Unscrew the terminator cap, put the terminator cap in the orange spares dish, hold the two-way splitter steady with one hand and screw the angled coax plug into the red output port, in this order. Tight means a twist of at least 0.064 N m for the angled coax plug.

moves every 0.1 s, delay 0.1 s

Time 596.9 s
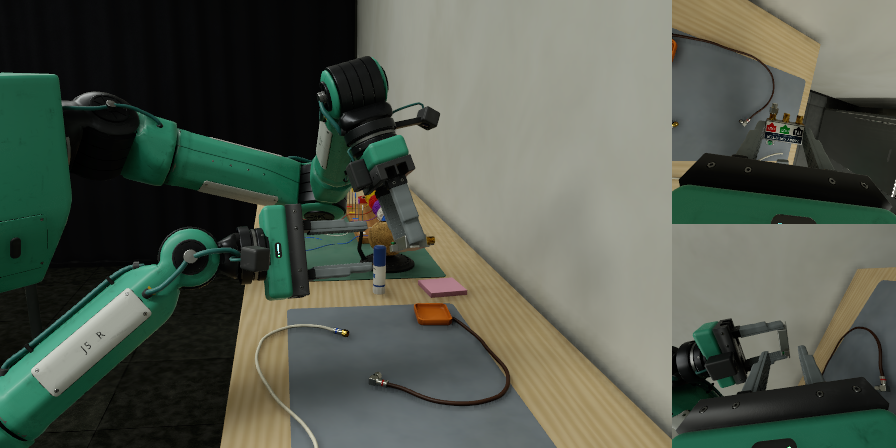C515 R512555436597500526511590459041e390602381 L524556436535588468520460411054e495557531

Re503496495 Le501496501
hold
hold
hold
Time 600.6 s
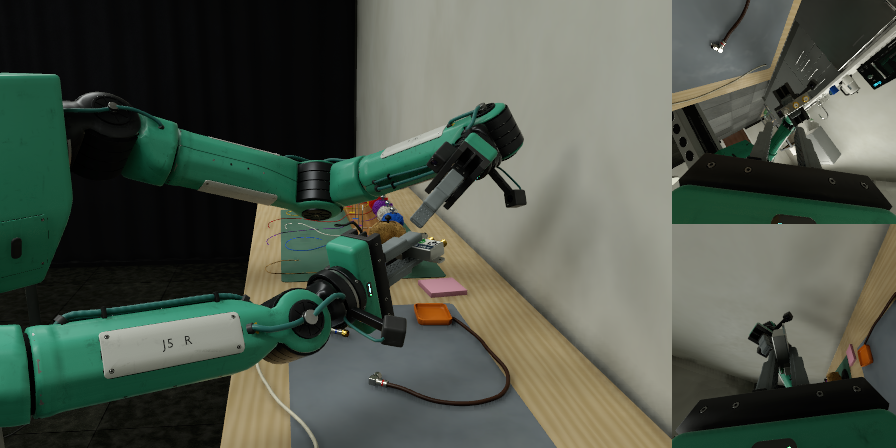C515 R527557438568478570518597513016e408558353 L531552447439538430532431435032e492558536

R498498499503495500500 L501504498493499504497
L498500498498500501497
hold
hold
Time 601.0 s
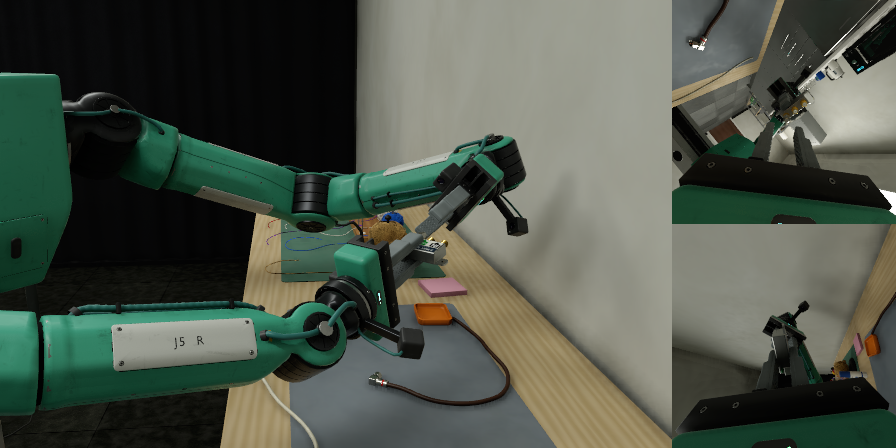C515 R527557437562474574517597519016e410553354 L532554446438526426537427443029e490564535

hold
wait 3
L498499499502499503500
L498499498505498506494
L497500495510497512500
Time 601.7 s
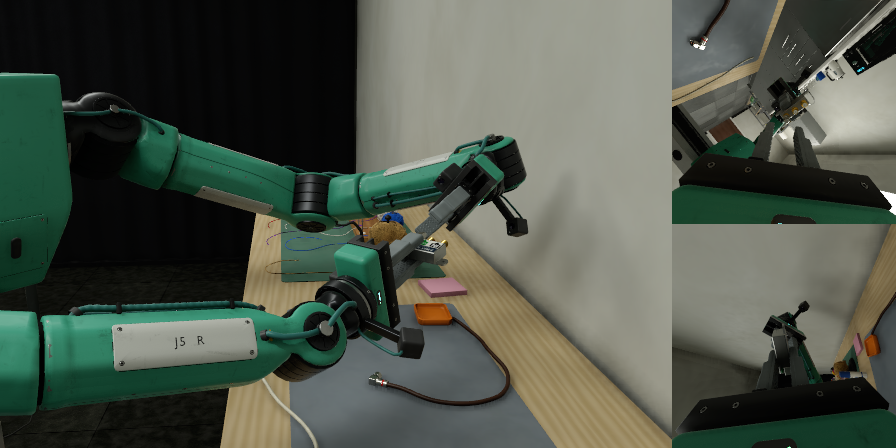C515 R527557437562474574517597519016e410553354 L532554446438526426539428442029e490564535

L496500492514496516500
L494501490511497513500
L492501491506498507500
L492501492502499503500
